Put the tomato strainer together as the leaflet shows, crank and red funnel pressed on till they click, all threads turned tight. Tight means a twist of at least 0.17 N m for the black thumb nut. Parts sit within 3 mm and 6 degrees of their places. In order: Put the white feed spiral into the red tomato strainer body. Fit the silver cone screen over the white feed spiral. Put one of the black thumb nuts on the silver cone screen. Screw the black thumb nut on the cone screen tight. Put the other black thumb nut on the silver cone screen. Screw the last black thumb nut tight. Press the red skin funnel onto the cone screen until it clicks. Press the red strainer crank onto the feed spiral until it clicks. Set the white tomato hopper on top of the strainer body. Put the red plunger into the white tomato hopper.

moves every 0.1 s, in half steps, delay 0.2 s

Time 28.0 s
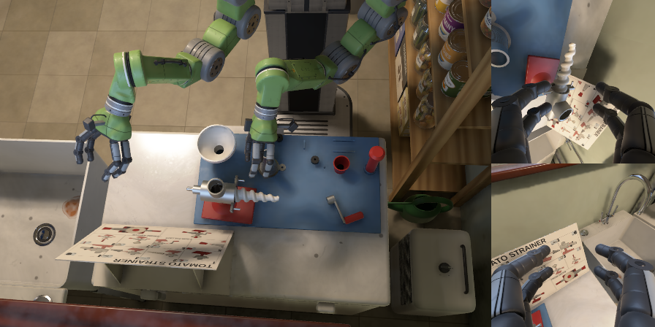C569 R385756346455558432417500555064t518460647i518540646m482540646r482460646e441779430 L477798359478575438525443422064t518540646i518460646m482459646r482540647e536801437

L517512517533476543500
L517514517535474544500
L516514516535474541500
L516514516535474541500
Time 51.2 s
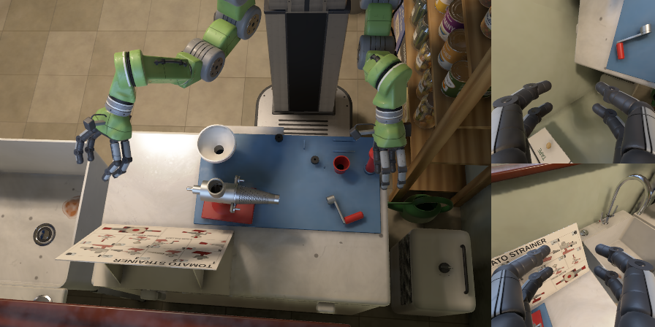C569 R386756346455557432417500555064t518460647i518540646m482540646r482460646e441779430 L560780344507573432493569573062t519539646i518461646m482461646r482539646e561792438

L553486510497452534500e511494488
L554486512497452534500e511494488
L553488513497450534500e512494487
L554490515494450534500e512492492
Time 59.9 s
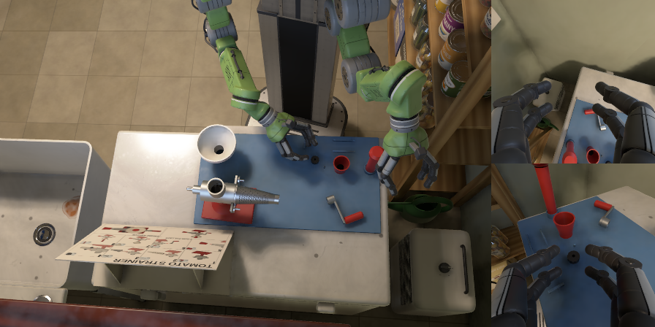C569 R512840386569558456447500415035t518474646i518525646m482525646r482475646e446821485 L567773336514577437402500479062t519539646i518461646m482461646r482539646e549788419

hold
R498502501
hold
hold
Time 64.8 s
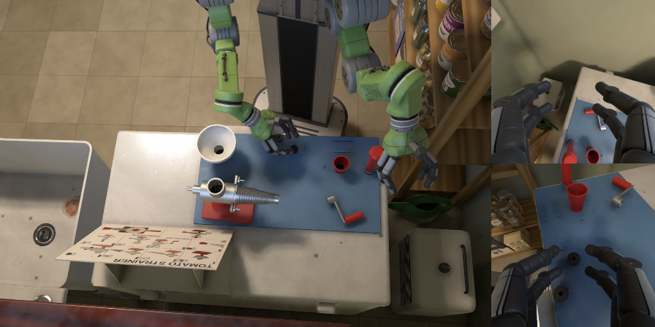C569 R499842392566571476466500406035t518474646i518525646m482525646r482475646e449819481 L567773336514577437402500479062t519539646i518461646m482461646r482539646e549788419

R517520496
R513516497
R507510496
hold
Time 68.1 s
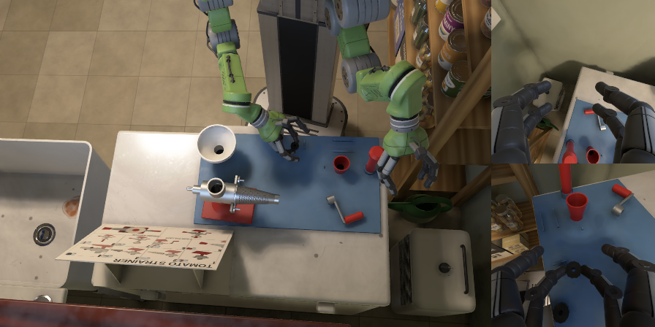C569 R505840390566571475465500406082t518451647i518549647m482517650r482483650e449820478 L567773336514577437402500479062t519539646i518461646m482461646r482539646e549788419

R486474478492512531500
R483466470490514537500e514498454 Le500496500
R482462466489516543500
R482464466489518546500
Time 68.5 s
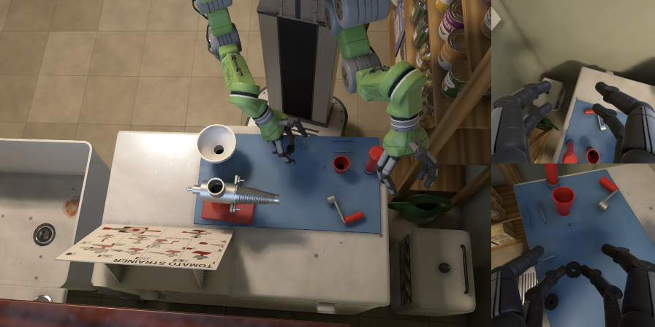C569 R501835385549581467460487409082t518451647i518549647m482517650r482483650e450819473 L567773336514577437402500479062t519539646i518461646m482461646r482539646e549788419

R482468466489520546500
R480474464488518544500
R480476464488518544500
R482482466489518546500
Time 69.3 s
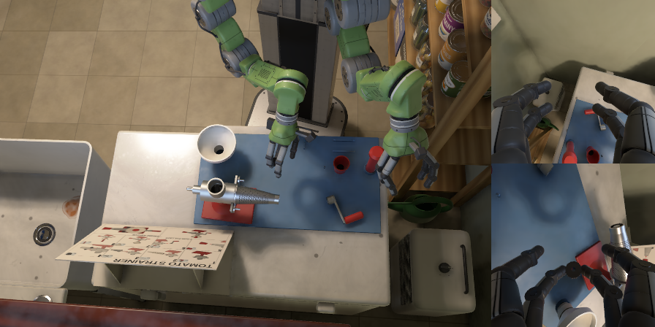C569 R491824369481584449460446426082t518451647i518549647m482517650r482483650e463814453 L567773336514577437402500479062t519539646i518461646m482461646r482539646e549788420

R479504466489516546500
R479510466489518546500
R480512464488518544500
R482514466488514542500
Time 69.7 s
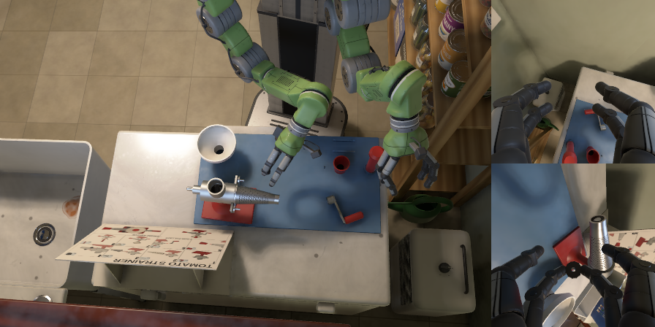C569 R486823362449568447472429435082t518451647i518549647m482517650r482483650e471813448 L567773336514577437402500479062t519539646i518461646m482461646r482539646e549788420

R481514471490512537500
R475514477492510531500
R470512483494508524500
R466508494496506514500
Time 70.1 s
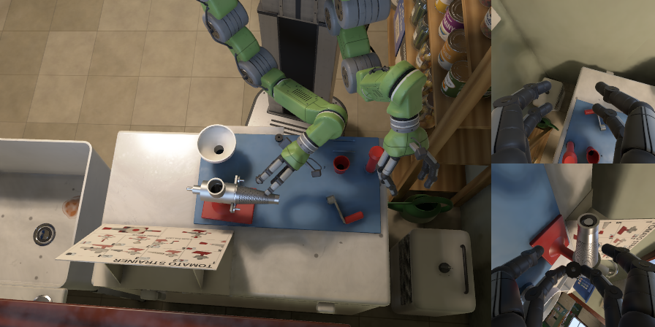C569 R482824355427546450487418444082t518451647i518549647m482517650r482483650e476811442 L568773336514577437402500479062t519539646i518461646m482461646r482539646e549788420

R469504503
R480502504498500501500
hold
R498502501
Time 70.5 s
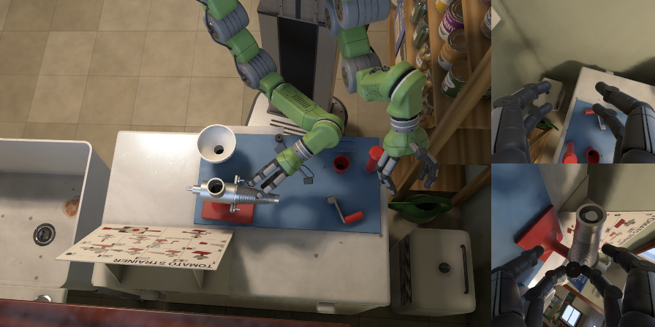C569 R475825353421538452492416446082t518451647i518549647m482517650r482483650e476812441 L568773336514577437402500479062t519539646i518461646m482461646r482539646e549788420

hold
hold
R497502503501498502500
R494502505
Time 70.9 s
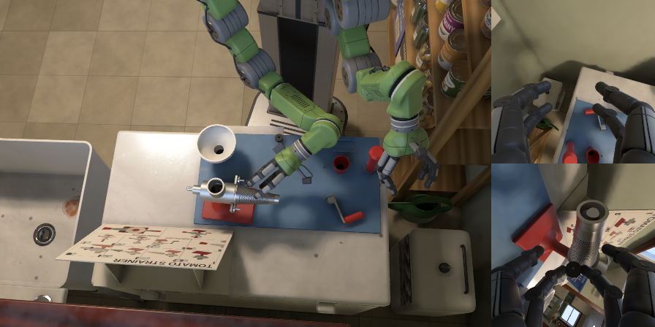C569 R475825353421538451493416446082t518451647i518549647m482517650r482483650e475812442 L568773336514577437402500479062t519539646i518461646m482461646r482539646e549788420

R494502505501498502500
R493502504
R491502502
R491500502
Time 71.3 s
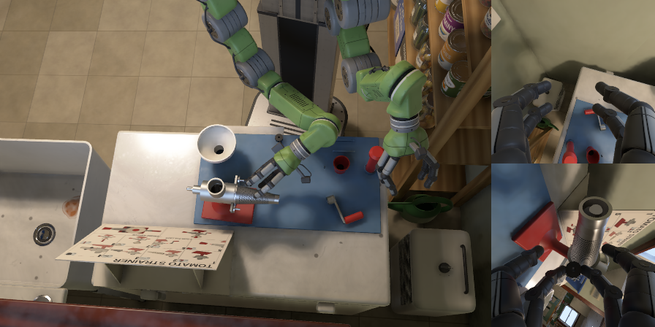C569 R474825354422538451494416445082t518451647i518549647m482517650r482483650e474813443 L568773336514577437402500479062t519539646i518461646m482461646r482539646e549788420

R493500504
R493500504
R494502502
hold
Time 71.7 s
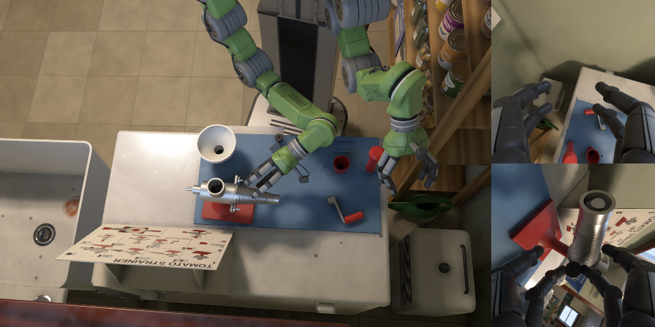C569 R473825354422538451494416445082t518451647i518549647m482517650r482483650e473813443 L568773336514577437402500479062t519539646i518461646m482461646r482539646e549788420

R498502501
hold
hold
R497500503
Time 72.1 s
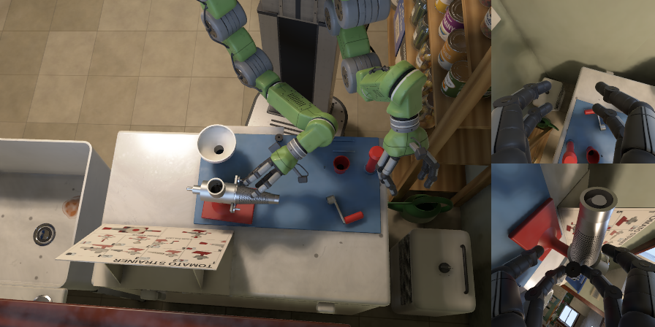C569 R472825354421538451494416445082t518451647i518549647m482517650r482483650e473813444 L568773336514577437402500479062t519539646i518461646m482461646r482539646e549788420

R493500504
R491500502
R491500502497500500500
R494500502486500502500
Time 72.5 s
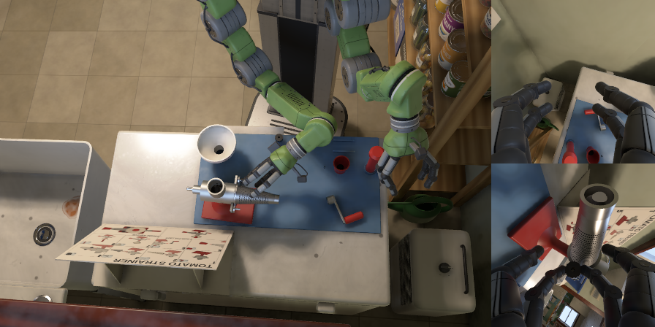C569 R471825354422538451494416445082t518451647i518549647m482517650r482483650e472814444 L568773336514577437402500479062t519539646i518461646m482461646r482539646e549788420

R496502501475500505500
R496502501470500505500
R497502503470500505500
R497502503468500506500
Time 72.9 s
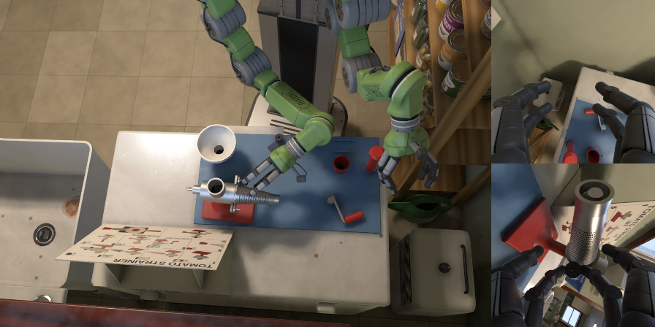C569 R471825354421530447496411455082t518451647i518549647m482517650r482482650e471815446 L568773336514577437402500479062t519539646i518461646m482461646r482539646e549788420

R496502501468500506500
R496502501467500504500
R497502503467500504500
R496502501468498506500
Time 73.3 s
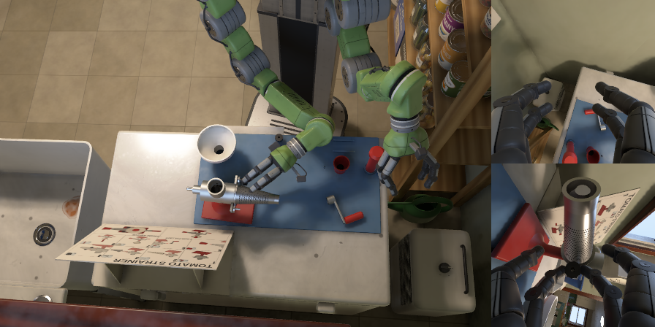C569 R471825354420515442498403476082t518451647i518549647m482517650r482482650e470816448 L568773336514577437402500479062t519539646i518461646m482461646r482539646e549788420

R496502501468498506500
R497500503468500506500
R496500501471500503500
R496502501481500503500
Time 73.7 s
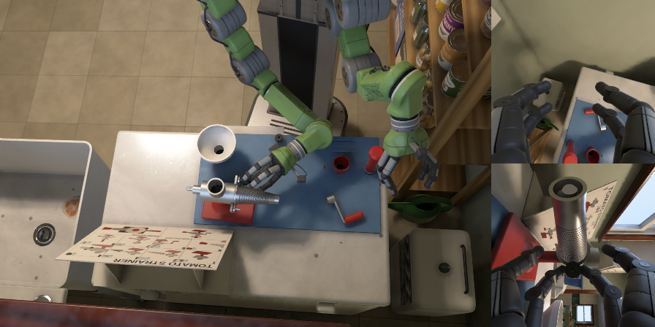C569 R471824354420497440502400502082t518451647i518549647m482517650r482482650e470818449 L568773336514577437402500479062t519539646i518461646m482461646r482539646e549788420

hold
hold
hold
Rt500507500i500495500m500492497r500508497
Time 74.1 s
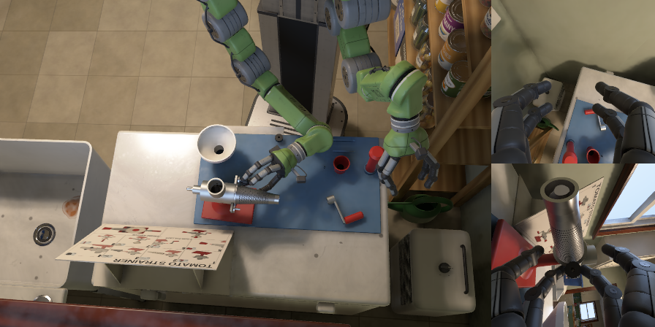C569 R471824354420492441503401510082t518451647i518549647m482517650r482482650e471818448 L568773336514577437402500479062t519539646i518461646m482461646r482539646e549788420

Rt500512500i500489500
Rt500512500i500488500
Rt500512500i500488500m500492497r500507497
Rt500512500i500488500
Rt500512500i500488500m500493498
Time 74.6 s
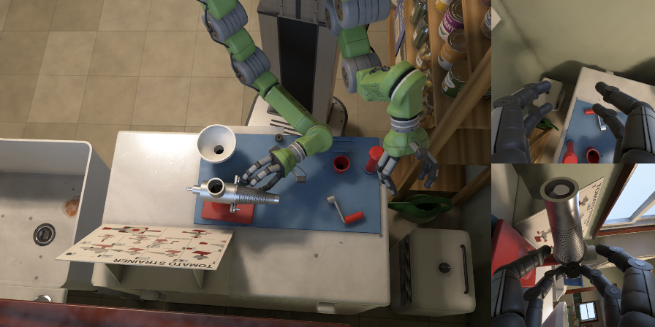C569 R471824354420492441503401510060t518463647i518539647m482517649r482482649e470818448 L568773336514577437402500479062t519539646i518461646m482461646r482539646e549788420

Rt500506500i500489500m500493498r500506498
R497500503t500499500i500494500r500505498
Rt500504499i500496500m500506497r500495498
Rt500506499m500508497r500494498
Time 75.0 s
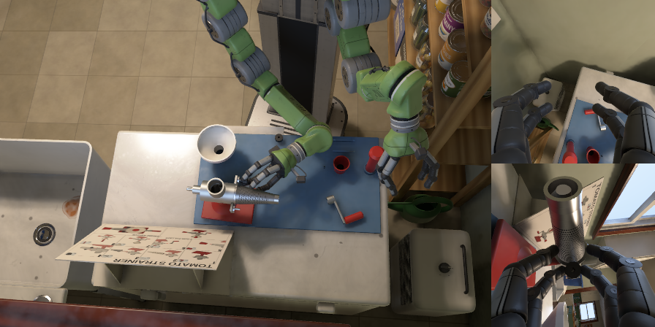C569 R471824354420492441503401510036t518473647i518525647m482517649r482482648e470818448 L568773336514577437402500479062t519539646i518461646m482461646r482539646e549788420

R497502503502492499500t500507499i500499500m500508497r500494498
R497500505504480499500t500506499m500504499r500497499
R498500507506472498500t500506499m500500501r500500501
R498500510507468499500m500499501r500501501
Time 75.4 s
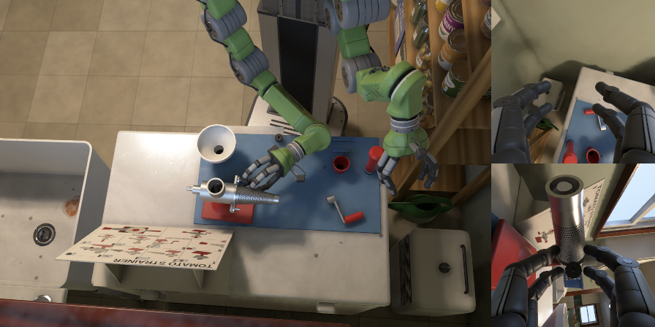C569 R470824354422493437502400509031t518475647i518523647m482524646r482476646e469818449 L568773336514577437402500479062t519539646i518461646m482461646r482539646e549788420

R498498507507468499500
R497500505507468499500
R497502505507466499500t500499500
R495502507507466499500t500498501
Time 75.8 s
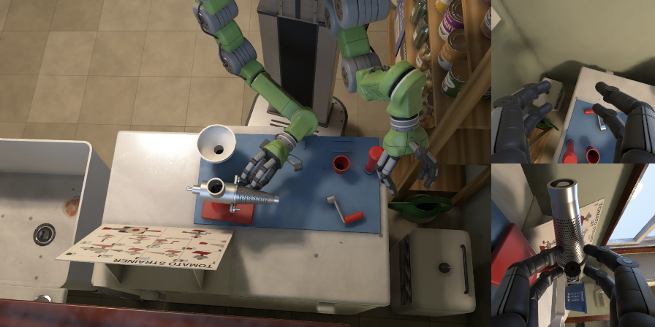C569 R470824355438498422500400503027t518480646i518523647m482524647r482477647e460821460 L567773336514577437402500479062t519539646i518461646m482461646r482539646e549788420

R495502507509468498500t500497501
R498500507509468498500
R497500505507466499500
R497502505507466499500
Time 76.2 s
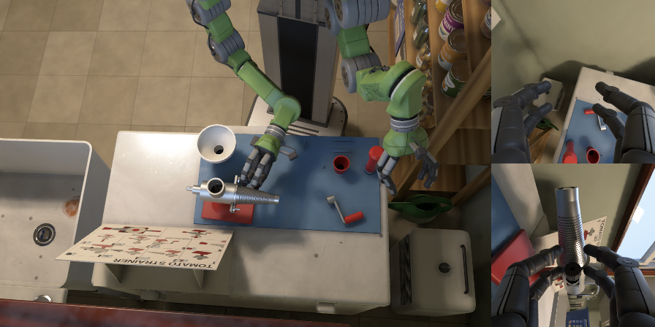C569 R470824355458504409498400497029t518478647i518523647m482523647r482477647e450822471 L567773336514577437402500479062t519539646i518461646m482461646r482539646e549788420

R497510503506474500500
R497520497
R499524498
R502512506
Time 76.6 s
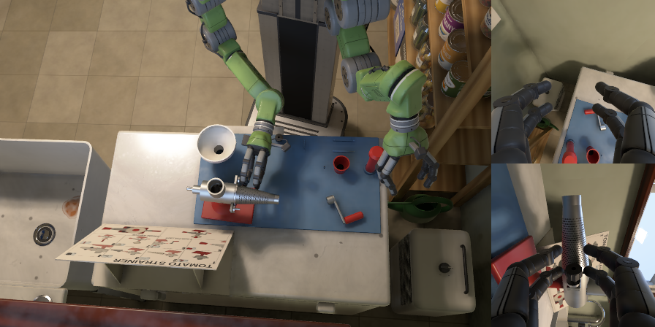C569 R470825356477509403499400491030t518477647i518523647m482523647r482477647e444820481 L567773337514577437402500479062t519539646i518461646m482461646r482539646e549788420

R503506516
R502504521m500495499
R502508524m500493498
R502512524500500500500m500491498
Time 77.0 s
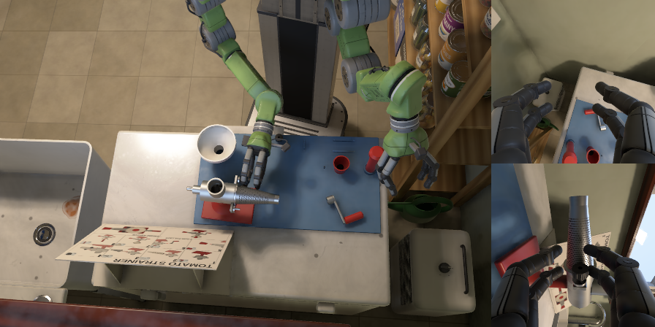C569 R471827357478508403499400492030t518477647i518523647m482528648r482477647e443821482 L567773336514577437402500479062t519539646i518461646m482461646r482539646e549788420

R503518519
R502520514m500489497
R500512513m500487497
R500496513m500485496
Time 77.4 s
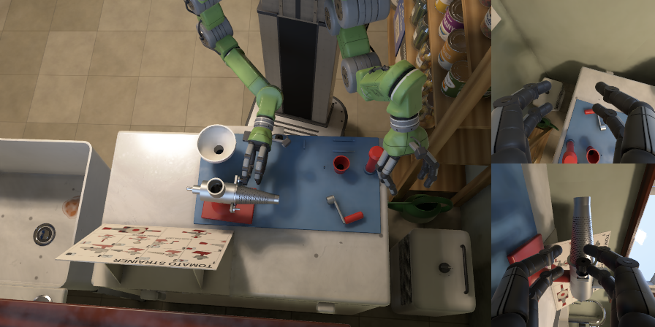C569 R471828361478508403499400492030t518477647i518523647m482529648r482477647e441820484 L567773337514577437402500479062t519539646i518461646m482461646r482539646e549788420

R501476510m500485496
R500458503m500493498
R499454493m500504501
R498466486m500507502
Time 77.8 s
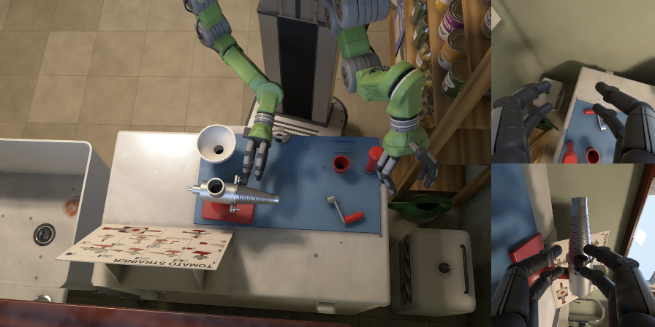C569 R471826363478508403499400492030t518477647i518523647m482516644r482477647e439820486 L567773336514577437402500479062t519539646i518461646m482461646r482539646e549788420

R499484483
R497500484
R497506484
R496508480r500503500
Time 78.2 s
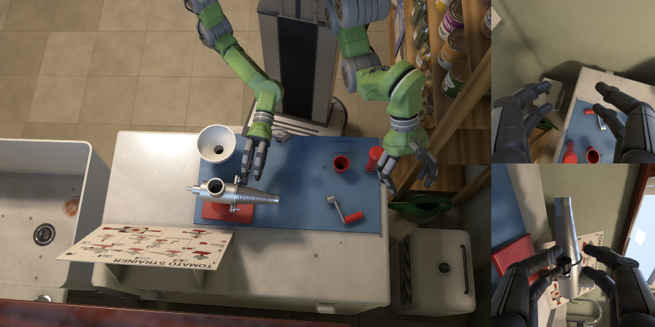C569 R471820361478509403499400491030t518477647i518523647m482522646r482475647e441819484 L567773337514577437402500479062t519539646i518461646m482461646r482539646e549788420

R496504477r500503500
R497500474r500505500
R496496477r500507499
R498494479r500509499
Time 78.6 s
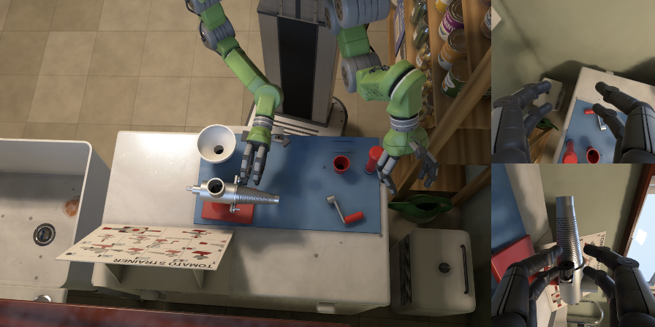C569 R471821357477509403499400491030t518477647i518523647m482522646r482472647e443820483 L567773337514577437402500479062t519539646i518461646m482461646r482539646e549788420

R498502488r500510498
R501518502r500511498
R502530509r500510498
R499536508r500507498
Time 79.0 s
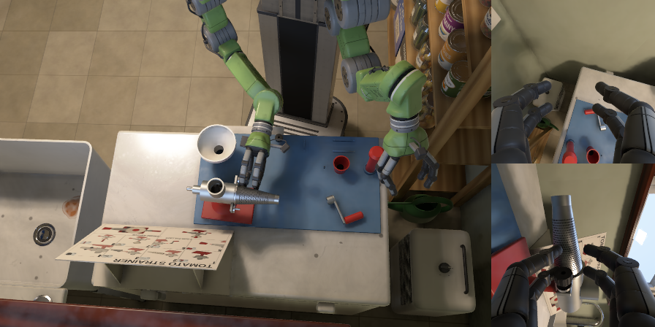C569 R470821353478508403499400492030t518477647i518523647m482522646r482475647e445820480 L567773336514577437402500479062t519539646i518461646m482461646r482539646e549788420

R501530510r500500499
R502514514r500496501
R501506520r500495501
R501506523r500496501
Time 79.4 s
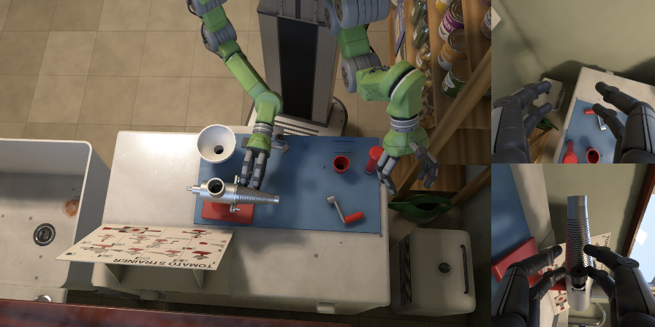C569 R471827355478508403499400492030t518477647i518523647m482526647r482482645e444821481 L567773336514577437402500479062t519539646i518461646m482461646r482539646e549788420

R504508523m500494499
R502512521m500492498
R503516519m500490498
R502520514m500488497
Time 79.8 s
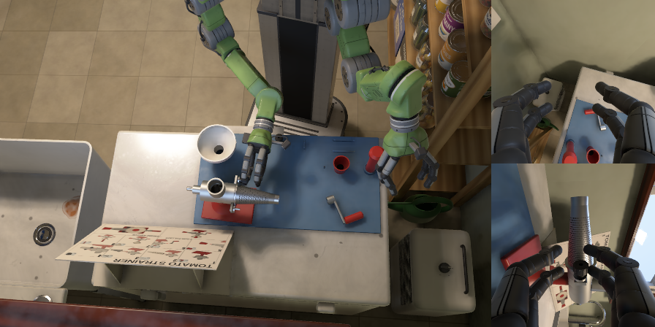C569 R471827359478508403499400492030t518477647i518523647m482529648r482478647e442820483 L567773336514577437402500479062t519539646i518461646m482461646r482539646e549788420

R500512513m500487497
R500498513m500486497
R501478510m500485496
R500458503m500493498
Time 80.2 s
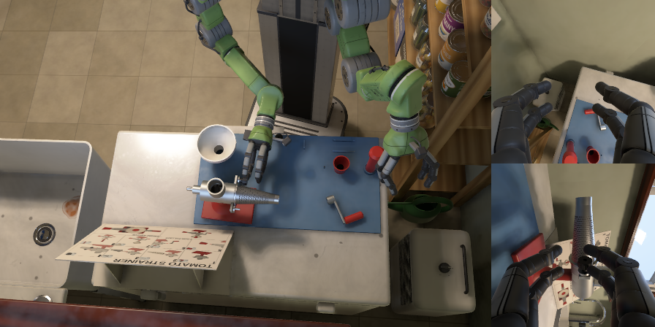C569 R471828362478508403499400492030t518477647i518523647m482524647r482477647e440820485 L568773337514577437402500479062t519539646i518461646m482461646r482539646e549788420

R498452494m500503501
R498464486m500506502
R499484483m500506502
R498500486
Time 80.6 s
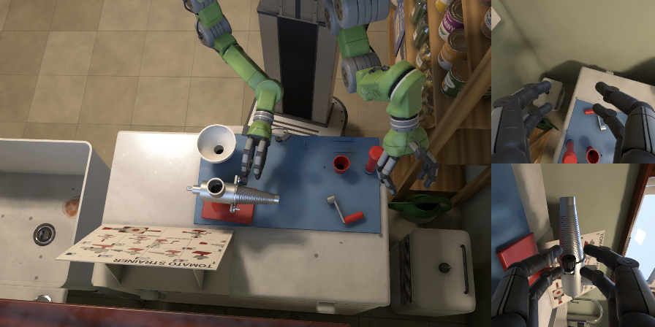C569 R471821362478509403499400491030t518477647i518523647m482518645r482477647e440819485 L567773337514577437402500479062t519539646i518461646m482461646r482539646e549788420

R497506484
R496508480
R496506477r500503500
R497500474r500504500
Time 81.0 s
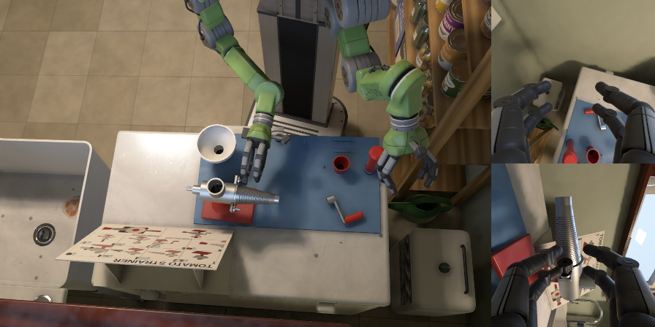C569 R471821359477509403499400491030t518477647i518523647m482523647r482474646e442820483 L567773337514577437402500479062t519539646i518461646m482461646r482539646e549788420

R496496477r500507500
R498494479r500509499
R498502488r500510499
R500518500r500511498
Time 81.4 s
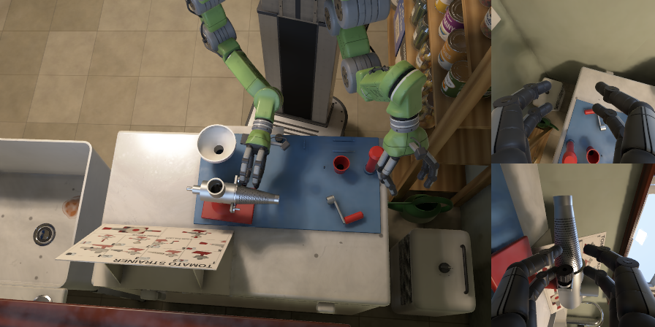C569 R470821355478509403499400491030t518477647i518523647m482523647r482471648e444820481 L567773336514577437402500479062t519539646i518461646m482461646r482539646e549788420

R502524509r500510498
R501516507r500507498
hold
Rr500502499
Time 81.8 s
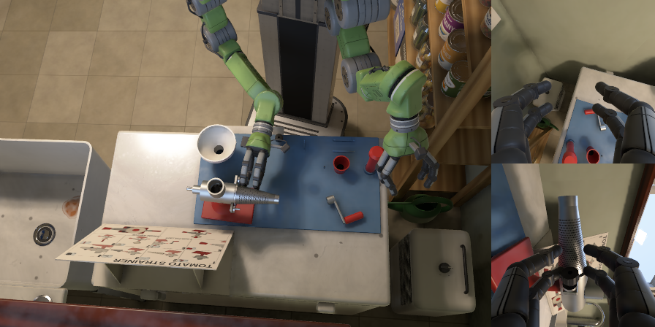C569 R470823354478508403499400492030t518477647i518523647m482523647r482481646e444821481 L567773336514577437402500479062t519539646i518461646m482461646r482539646e549788420

Rr500500499
R500510503e498486501
R500524503502500499500r500499500
R501524507r500497501
R502514514r500496501
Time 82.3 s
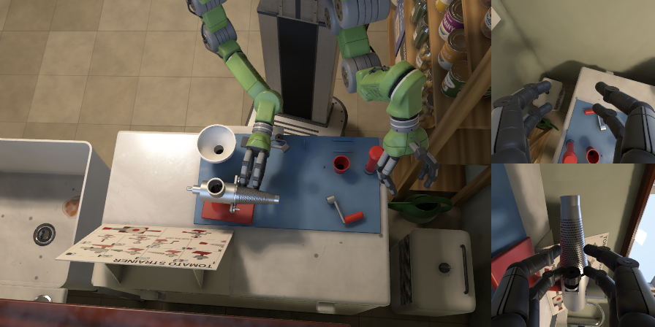C569 R470824354478508403499400492030t518477647i518523647m482523647r482482645e444820481 L567773336514577437402500479062t519539646i518461646m482461646r482539646e549788420

R501506520m500497499
R501506523
R504508523m500492498
R504512523m500490498
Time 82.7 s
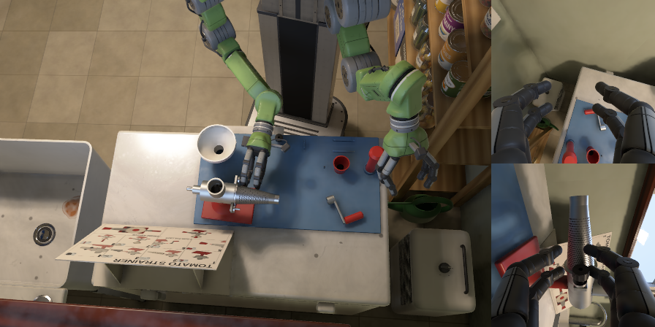C569 R471827356478509403499400491030t518477647i518523647m482529648r482478646e443819482 L567773336514577437402500479062t519539646i518461646m482461646r482539646e549787420

R501516520m500489497r500499500
R502520514m500487497
R502512512m500486496
R502498512m500484496
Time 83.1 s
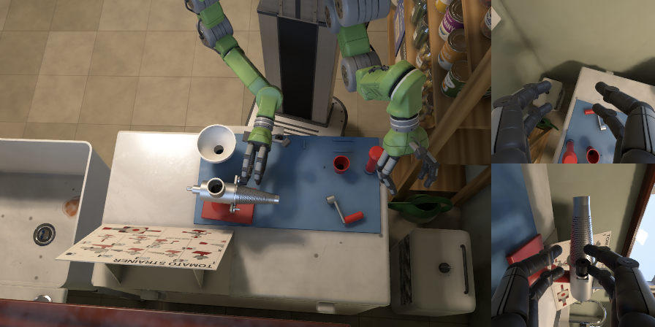C569 R471828361478509403499400491030t518477647i518523647m482530648r482478646e441818484 L567773337514577437402500479062t519539646i518461646m482461646r482539646e549787420

R502478509m500484496
R500458503m500491498
R498454494m500504501
R498464486m500507502
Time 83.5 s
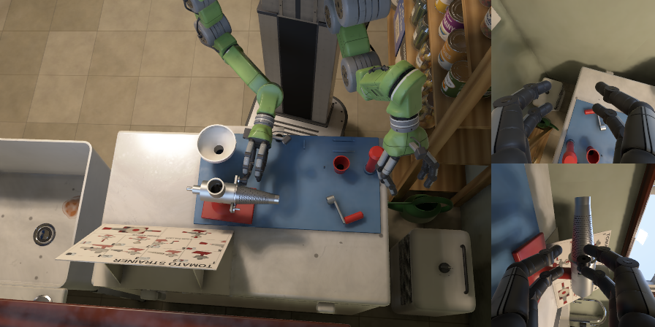C569 R471827363478509403499400491030t518477647i518523647m482517645r482477646e439818485 L567773336514577437402500479062t519539646i518461646m482461646r482539646e549787420

R499482483m500507502
R498500486
R497508484
R496508480
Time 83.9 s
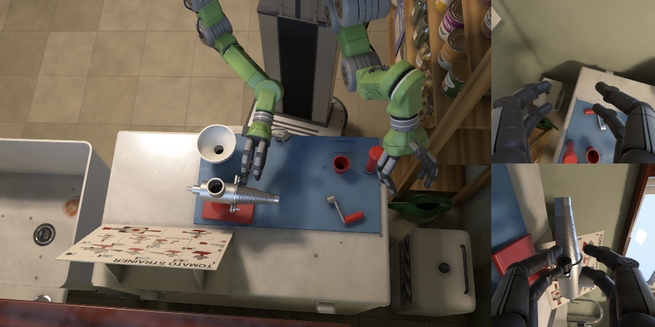C569 R471820361478509403499400491030t518477647i518523647m482521646r482476646e441818484 L567773337514577437402500479062t519539646i518461646m482461646r482539646e549787420

R496506477r500502501
R496502477r500504501
R498496479r500506500
R499494480r500508499
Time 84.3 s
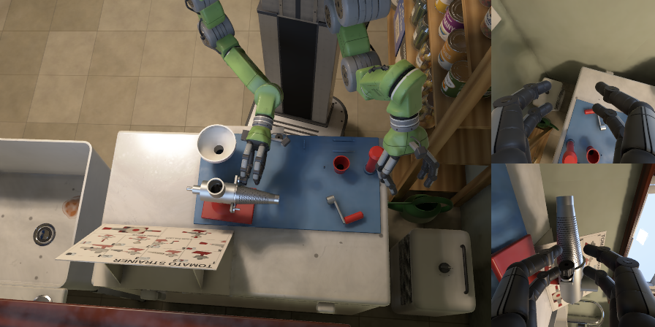C569 R471821358478510403499400490030t518477647i518523647m482523646r482473647e443818483 L567773337514577437402500479062t519539646i518461646m482461646r482539646e549787420

R500502487r500510499
R500518500r500510498
R501532507r500510498
R501536507
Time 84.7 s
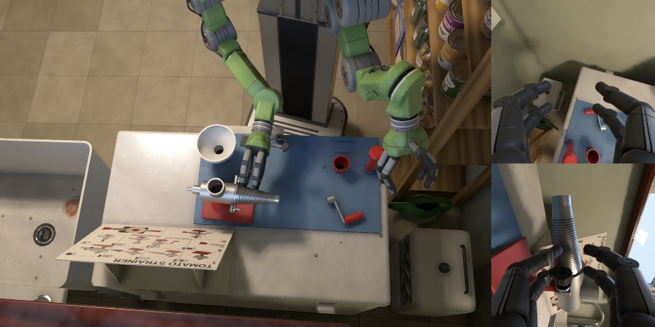C569 R470821353478509403499400491030t518477647i518523647m482523646r482473648e445819480 L567773336514577437402500479062t519539646i518461646m482461646r482539646e549787420

R501528510r500499500
R502514514r500496500
R501506520r500495501
R502504524m500495499
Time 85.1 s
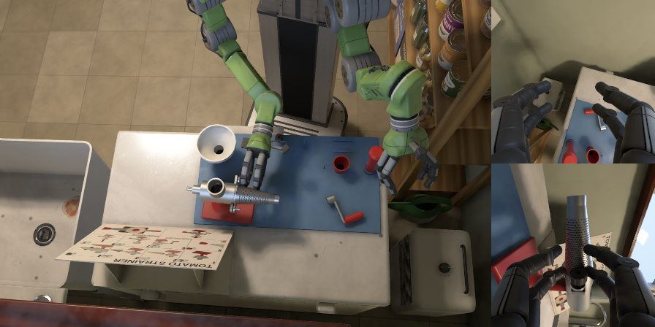C569 R470826355478509403499400491030t518477647i518523647m482525647r482482646e444819481 L567773336514577437402500479062t519539646i518461646m482461646r482539646e549787420

R502508524m500493498r500498500
R502514521m500491498
R501518517m500489498
R502520514m500488497
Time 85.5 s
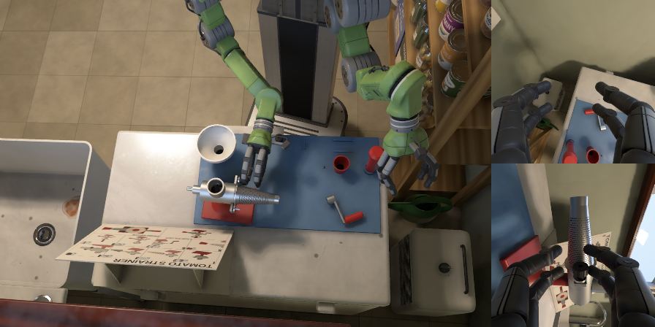C569 R471827358478509403499400491030t518477647i518523647m482529648r482478647e442819483 L567773336514577437402500479062t519539646i518461646m482461646r482539646e549787420

R500514513m500486497
R500498513m500485496
R501478510m500484496
R500458503m500487496
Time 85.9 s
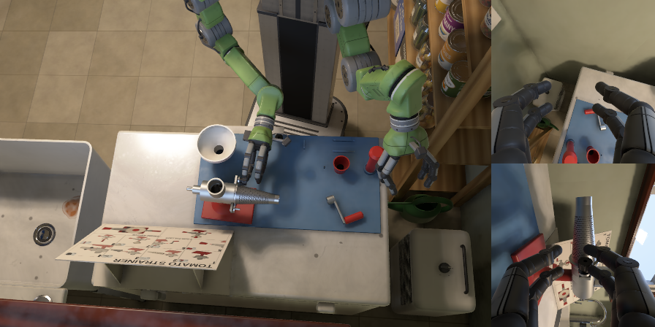C569 R471829362478509403499400491030t518477647i518523647m482530648r482477646e440819485 L567773337514577437402500479062t519539646i518461646m482461646r482539646e549787420

R498454494m500502501
R498466486m500507502
R499482483
R498500486m500504501
